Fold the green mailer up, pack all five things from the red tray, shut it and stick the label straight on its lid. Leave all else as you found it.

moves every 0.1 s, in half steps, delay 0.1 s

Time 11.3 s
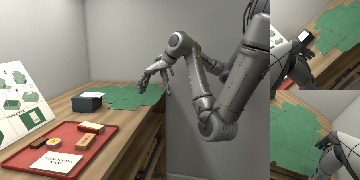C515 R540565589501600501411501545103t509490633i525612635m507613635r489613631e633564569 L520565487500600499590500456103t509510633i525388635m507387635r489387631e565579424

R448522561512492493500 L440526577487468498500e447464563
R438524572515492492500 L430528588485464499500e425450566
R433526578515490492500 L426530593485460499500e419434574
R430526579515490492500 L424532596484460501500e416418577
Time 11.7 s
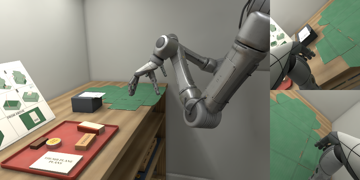C515 R529570602507599509409503541103t509490633i525612635m507613635r489613631e625558575 L507570503503599489597494478103t509510633i525388635m507387635r489387631e555571438

R432526580517490493500 L422530595484460501500e412400579
R437524574517490493500 L425528590487462500500e422388586
R445524567516492495500 L430526584488464501500e444378595
R459530547513494497500 L439528566490470502500e470382592
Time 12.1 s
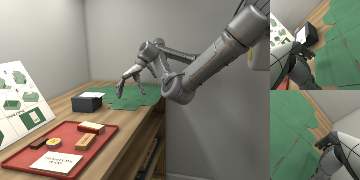C515 R514577620514597519406506534103t509490633i525612635m507613635r489613631e612548579 L491578523510597477599492508103t509510633i525388635m507387635r489387631e538551456

R478538527507496499500 L449532549495478502500e497394588
R489540513504498500500 L458534531499484502500e519410579
R496540503 L471534515e527438562
R499532497 L479528501e527464540
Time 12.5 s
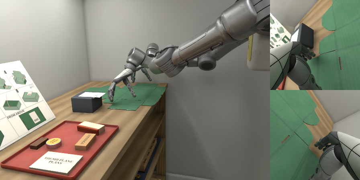C515 R508585628516596525405507532103t509490633i525612635m507613635r489613631e606545578 L480586535515595472596493526103t509510633i525388635m506387635r489387631e536528475

R502516496 Le516484521
L498504495504500502500
L501504494
Li502499500
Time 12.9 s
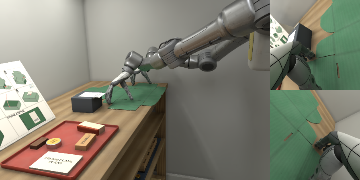C515 R508589628515596525405506532103t509490633i524613635m507613635r489613631e606546577 L477589536514595473596494527103t509510633i523388635m507387635r489387631e540523480

hold
R504502495 L508504493i503499500
R516506490 L521508494e491512487
R529508487501500498500 L535510497i503500500e486518480
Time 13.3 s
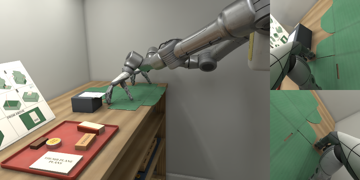C515 R508589628515596526405506532103t509490633i524613634m507613635r489613631e606547577 L477589536513595473596495527103t509510633i523387635m507387635r489387631e539524479

R541508493i502496501 L547508499i503503501e486518480
R548506501i502495502 L554506500i502506502e488514483
R551506505 L553506501i502508503m500503501e492508489
R548506506i501492503 L550506502i501509503m500504501e494502495
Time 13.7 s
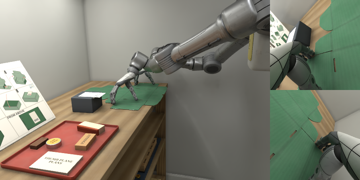C515 R515590627514595527405505532103t509490633i525617633m506614635r489613631e614550578 L485590537511596473596496527103t509510633i526382633m506385635r489387631e535528474

R540506504i501491503m500498500 L542506501i501510504e495498497
R530506503i501491503 L531506500i501511504m500505501e496494500
R517506502i501490503m500499500 L519508498i500512504e500496504
Ri500490503 L510508498i500512504e502498505
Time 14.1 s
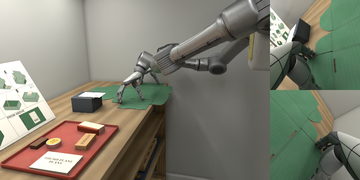C515 R523590628513596526405504532103t509490633i525616634m506612635r489613631e622552579 L493590538511596473596496527103t509510633i526383633m506386635r489387631e533529472

Ri500489503m500501500 Li500511503
L506508496i501511503m501502500
R504498500498500495500i500488504 L509500495
R503478499498498495500 L512484493i501512504m501501500e484488492
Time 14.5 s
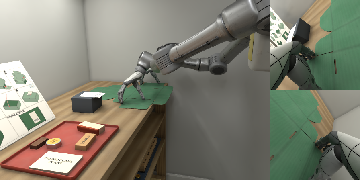C515 R523590628513596526405504532103t509490633i525615634m506613635r489613631e622553579 L493589538511596473596496527103t509510633i525385634m506389636r489387631e533528472

R504462482495490496500i500490503 L514462489503498495500i501511503m500499500e465476481
R514462444491478500500i500499500 L512440484511494496500i500505501m500498500e447468467
R527476409486466502500i500507498 L509432478521486497500i499494499e437464451
R534486390483456503500i500508498 L497446474537478498500i499491498e430466434
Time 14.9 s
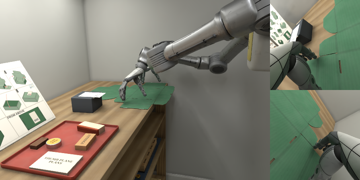C515 R524585624512596524403506524102t509490633i525604637m506613635r489613631e625552581 L495583537513596477596494529100t509510633i526398637m507389636r489387631e525525467

R536494382481452502500i500506498 L486466475546472496500i499492498e431470422
R535498379479452503500 L480478477551470496500e446492415
R535500379479452503500 L479480479553468497500
R536498382479452503500 L480480477552468499500
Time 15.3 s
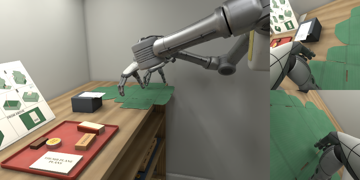C515 R531583599503599515401504489103t509490633i525609636m506613635r489613631e637555581 L493574534515598511589482542103t509510633i525388635m507388636r489387631e511520450

R535502388479454503500 L482480478552470499500
R529510405483460503500 L484484479552470499500e506562425
R521522430487472503500 L483486480552468499500e514564431
R511534463494486504500 L483486480552468499500e519562434
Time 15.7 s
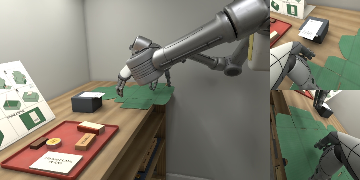C515 R538584576497600502409499458103t509490633i525608636m506613635r489613631e644556580 L489570532508586550578463551103t509510633i524388635m507388636r489387631e509531432

R504536487498496508500 L484486483553470501500e541580444
R504526495503498517500 L486486484553470501500e572606462
R505512498506500523500 L486486484553468501500e594616481
R505512498507500526500i500505498 L486488484553468501500e610612498
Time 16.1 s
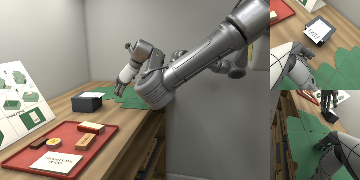C515 R539590571490600501413492452103t509489633i525608636m506613635r489613631e649560576 L484566530494562579566443550103t509510633i524388635m507388636r489387631e518548421

R504512497507500526500i500506498 L485492486548470501500e610592507
R503512499509500527500 L487494489542472501500
R501514498509500527500t500502501i500507498 L490494493535476502500
R498514499506500528500 L492496494528484502500
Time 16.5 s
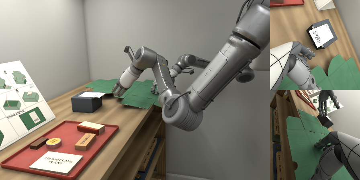C515 R539592571472596506416478451103t509489633i525611635m507613635r489613631e658564570 L480562528476532592556427540103t509510633i524388635m507388636r489387631e538566421

R498512499507500526500 L495496496520490501500
R497512501508500524500i500499500m500500501 L497498496509494500500
R497512501506500519500t500504501i500497501
R497510501504500511500
